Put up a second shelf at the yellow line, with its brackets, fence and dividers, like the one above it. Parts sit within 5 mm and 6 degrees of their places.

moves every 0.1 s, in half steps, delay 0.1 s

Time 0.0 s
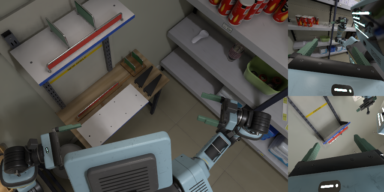C568 R563705323405507530470465411110e620777317 L460705288595507530530505405110e395774248

hold
R501492497 L502492499e494488492
R503476496501500502500e504478495 L503476496e485464479
R504460494e507464492 L504460494503500501500e483444471
R503454496e506456490 L500452496e486438469
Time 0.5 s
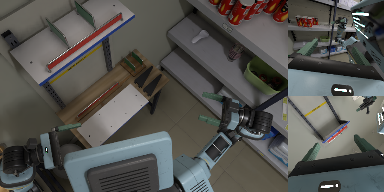C568 R564701322405506530470465411110e621775316 L460701287595507530530506405110e393770246

R500458500e504458491 L500458500e492442471
R498472505e498472492 L498474505497500499500e494458471
R496490509499500498500e499488494 L495494507e495480478
R495502507 L495504507e496496488
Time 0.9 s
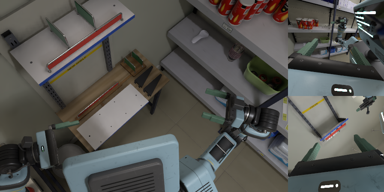C568 R564693322405506530470465411110e621766314 L460692287595507530530506405110e391758240

Le497502499
L502496499500500500500
L501496497
L501498497
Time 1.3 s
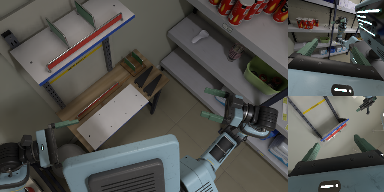C568 R563694323405507530470465411110e621766314 L460693288595507530530505405110e390758238

R498502501496500497500 L501508502496498502500
R495506507490498494500 L505518504494496505500
R483512515479496490500 L510542511484494513500
R470518524468494485500 L515572517474488520500
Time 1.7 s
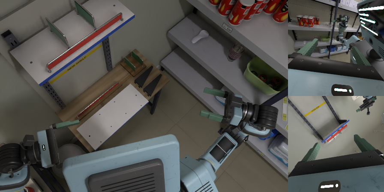C568 R562695324405512528470461413110e622765313 L460696288594511532532503405110e390758238

R452520533461492482500 L515600521466484526500
R434520538461492482496 L514616522460482532495
R421524543464494487500 L506626520456480533500
R415528545470498493491 L498630514459480534491
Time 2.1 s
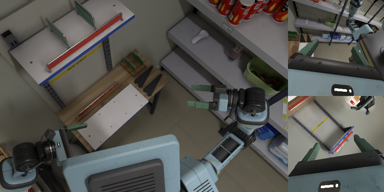C568 R550699332406530516468442425106e627755310 L464719293584540536544486412105e387756234

R412538547476502497500 L492630511459482534500
R412544547482504500494 L488628506459482534493
R414554542485506505500 L480628501461482533500
R418562537488506511494 L474626498463482532493
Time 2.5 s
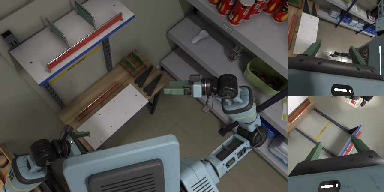C568 R533706341407535511466431436095e630743307 L462745296568567531560475424090e385755232

R424570532490506516500 L469624496463482532500
R432578526491506522493 L467624492463482532493
R440586519489506528500 L462622488464482532500
R446592514489506530493 L459618485466484531493
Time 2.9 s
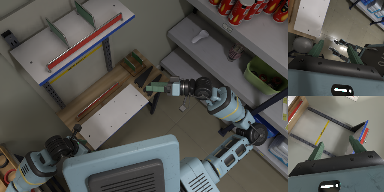C568 R515724349403523513474420446082e629742308 L455776295542590514578473444076e386757232

R454598507487510531500e496574500 L455614482468484530500
R463602503483514533493e495586494 L453614479468482530500
R470606499481518534500e491590487 L452612475468484530500
R475610499481522534494e487584484 L448610473468484530500
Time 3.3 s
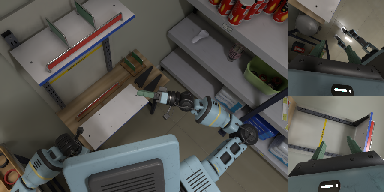C568 R506746351402500520491410457068e628758308 L444803291519598495590480461069e387762233

R475612495481526530500 L445602472472484530500
R477620494479532524494 L444602470472486528500
R475616490477536521500 L450584476476488523500
R472620485474538515500 L460566480483490520500
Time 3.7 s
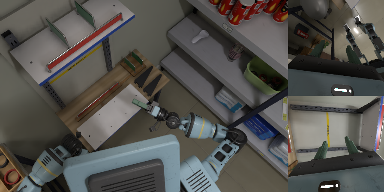C568 R500771350411483541505404472056e624776305 L432825285500596474597493475069e390768234

R465620480475540508500 L475540486489494514500
R460618473477540503500 L487520493
R454612472477538498500 L495506498
R451606471476538497500 L497502499500500500500
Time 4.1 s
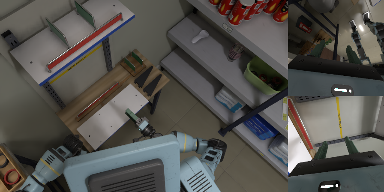C568 R491797345428488569506401488056e610801298 L427833282493594467598500479069e392771235

R450598472478536493500
R453592474480534492500
R461574482486528494500e417546452
R472556489493522495500
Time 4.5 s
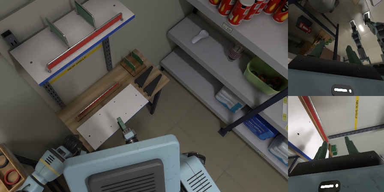C568 R480818340449503586500400504056e588821284 L427833282493594467598500479069e392771235

R487534497496514497500
R495516498497506499500
R500506500
hold
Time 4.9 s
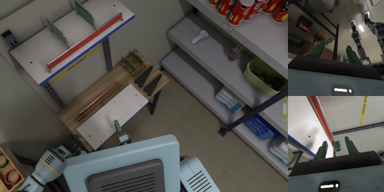C568 R477824339457506590499400506056e578825279 L427833282493594467598500479069e392771235

hold
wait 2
B502498499
B504494497
B506491495
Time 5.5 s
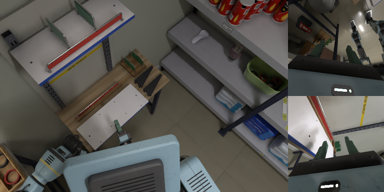C568 R478824340457506590499400506056e578825279 L427833283493594467598500479069e392771236

B507488493
B509485492
B511482491
B514479489
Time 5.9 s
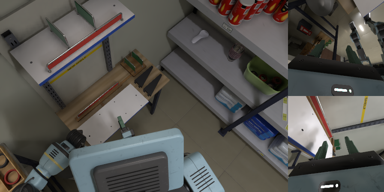C568 R483824346459506591499400506056e582825283 L431833290492594467597500477069e395771243

L501500502 B515476487
B516474486
B518472485
B519470484
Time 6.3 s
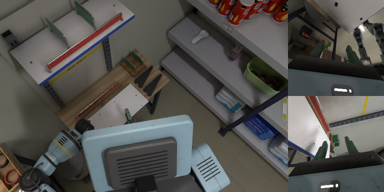C568 R493824358462506592499400507056e590825292 L439833304491594468596500474069e401771259

B520468482
B521466481
R500500500 B523464481
B523463481
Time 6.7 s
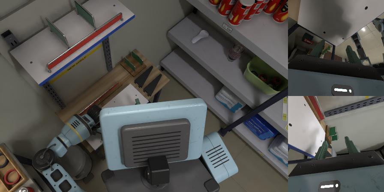C568 R509824374467506594500400507056e602825303 L452833323489594468595500468069e411771280

B523462480
B524462479
B524462479
B524461479
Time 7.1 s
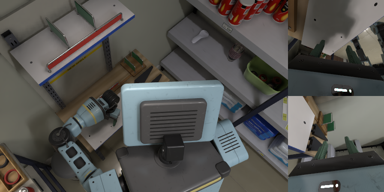C568 R527824392473506596500400507056e616825315 L468833345487594469593500463069e425771305

B524461479
B524462480
B524462480
B523463480
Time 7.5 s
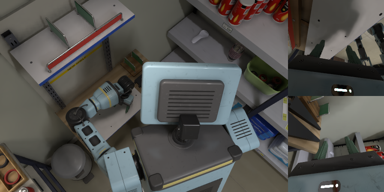C568 R548824410479506598500400507056e631825327 L485833366485594470590500457069e440771329

B522465481
B521466482
B520468483
B520469483
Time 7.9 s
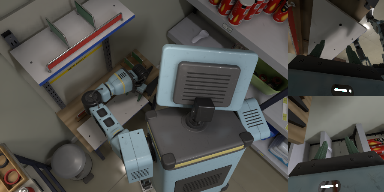C568 R568824424485506599501400507056e646825337 L503833385484594471587500451069e455771350

B518472484
B516474486
B515476488
B514479489
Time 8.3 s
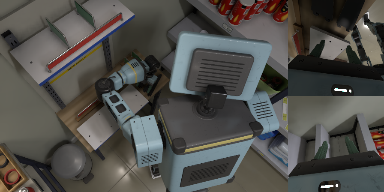C568 R585824435490507599501400507056e659825344 L518833399482594471585500447069e468771366

B512482490
B509485492
B507488494
B506492495
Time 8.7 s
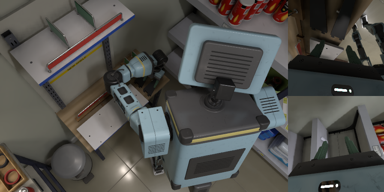C568 R596824442493507600501400507056e667825348 L528833408481594472583500445069e477771377

B504495496
hold
hold
hold
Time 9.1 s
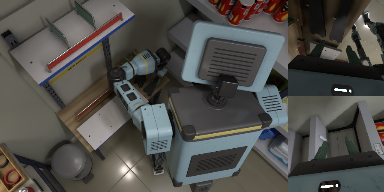C568 R599824444494507600501400507056e669825350 L531833411481594472583500444069e480771380

hold
hold
L501508502
L501516502
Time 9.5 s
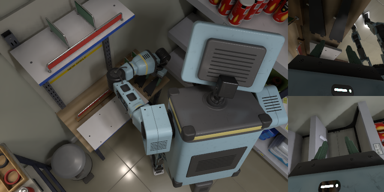C568 R599824444494506600501400506056e669825350 L531833410481594472583500444069e480771380

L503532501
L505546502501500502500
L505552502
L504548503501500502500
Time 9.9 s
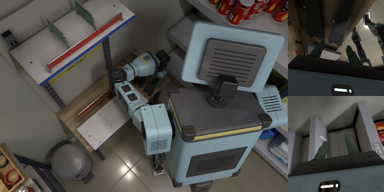C568 R599824444494506600501400507056e669825350 L531840411480594472583501444069e482774380

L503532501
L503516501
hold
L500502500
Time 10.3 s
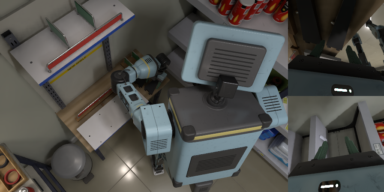C568 R599824444494506600501400507056e669825350 L532847411480594472583501444069e485778380

hold
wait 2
L504500507
L510500515
L516502523500498500500
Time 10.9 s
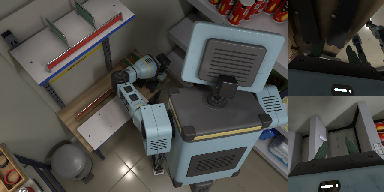C568 R599824444494506600501400506056e669825350 L532848412480594473583501444069e485778380

L517504529
L514512524
L510518515
L503526505
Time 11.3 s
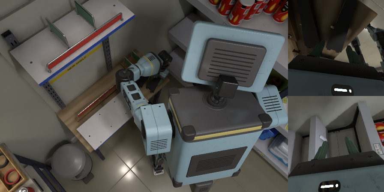C568 R599824444494506600501400506056e669825350 L536849417480594472583501445069e491778383

L501526502
L500520500
L500512500
hold
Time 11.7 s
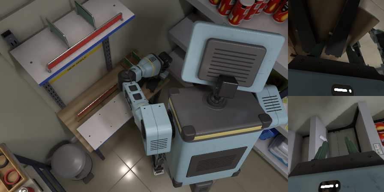C568 R599824444494506600501400506056e669825350 L536854418480594472583501445069e493781383

hold
L500500500500500500460
L500500500500500500460
L500500500500500500460
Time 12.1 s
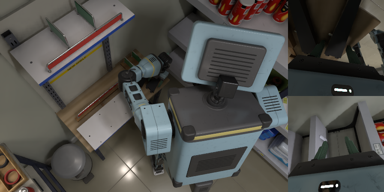C568 R599824444494506600501400506056e669825350 L536855418480594472583501445061e493781383

L500500500500500500460
L500500500500500500490
L500500500500500500490
L500500500500500500490
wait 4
L500496500
L502490499
L504474495
